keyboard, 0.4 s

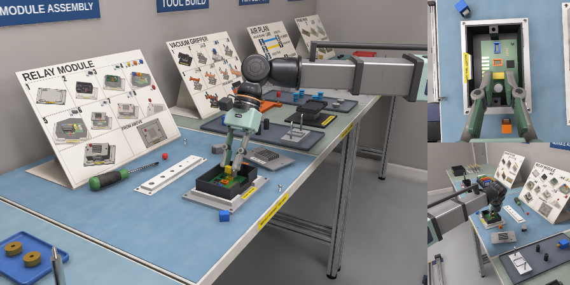R 38 388 849, -27 87 -42, -84 0 54, 17. Camera 446, 0 37 93, 100 1 0

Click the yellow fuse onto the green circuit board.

> f11 x17
